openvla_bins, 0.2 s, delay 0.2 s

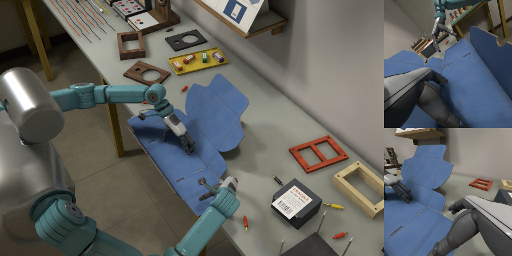R 78 209 1391, -44 26 86, 74 -44 51, 96, tips 16 -13 123, 21 106 124, 4 106 125. L -57 68 1583, 2 74 67, -81 -39 45, 96, tips 15 13 122, 21 -106 124, 4 -107 125. Base. Camera 1969, -1 -70 -71

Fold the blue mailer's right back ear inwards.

118 115 143 127 124 126 255 128 128 128 128 128 128 128 128 128 128 128 128 128 128 128 236 128 128 128 128 128 128 128 128 128 128 128 128
